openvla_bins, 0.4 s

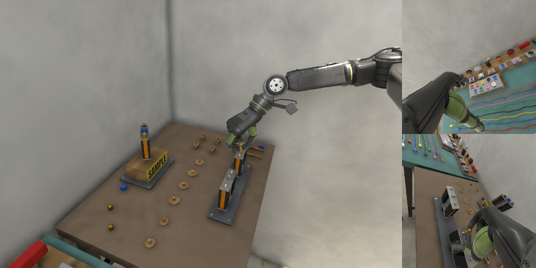R 121 52 732, -3 85 52, -92 18 -35, 2, tips 18 34 106, 18 57 109, 6 45 62, -10 42 56, -22 41 51. L -141 223 -57, -3 85 52, 99 10 -11, 96, tips 15 12 123, 21 -106 124, 4 -106 125, -13 -107 122, -28 -104 102. Base. Camera 547, 3 -85 -52

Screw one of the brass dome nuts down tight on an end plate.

127 132 131 131 127 131 0 128 128 128 128 128 128 128 128 128 128 128 128 128 128 128 128 128 128 128 128 128 255 128 128 128 128 128 128 128 128 128 128 128 128 128 128 128 128 128 128
